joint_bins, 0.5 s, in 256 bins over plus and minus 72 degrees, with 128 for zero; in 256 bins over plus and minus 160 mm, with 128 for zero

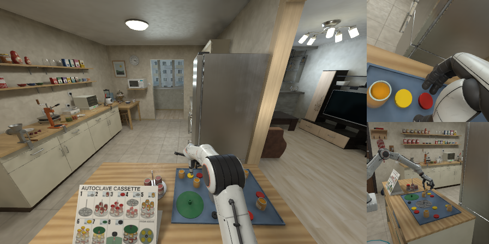R joints -10 39 83 -46 37 50, 802 75 108, -2 0 -100, 92 -39 -2, 59, tips 21 26 177, 33 106 178, 9 106 178, -14 57 94, -30 56 84. Torso joints 574. Base. Camera 36 157 819, 93 0 -37, 0 -100 0

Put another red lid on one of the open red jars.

139 138 122 150 112 97 109 128 128 128 128 128 128 128 128 128 128 128 128 128 128 128 128 128 128 128
